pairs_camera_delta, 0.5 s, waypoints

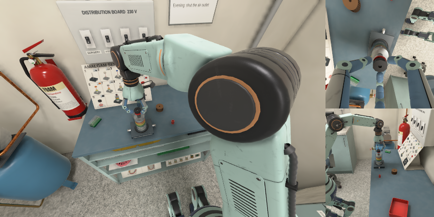R -126 2 543, -1 70 71, -5 71 -70, 43, tips 0 -30 146, 25 14 146, -25 15 146. Base. Head -11 46. Camera 573, 0 -70 -72

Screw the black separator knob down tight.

position x=+0 y=+0 z=+0 rotation rx=+0.0 ry=+0.1 rz=+0.1 grip=-24 thumb thumb_x=+0 thumb_y=+8 thumb_z=+0 index index_x=-7 index_y=-3 index_z=+0 middle middle_x=+5 middle_y=-3 middle_z=+0 | head pan=-0.2 tilt=+0.0
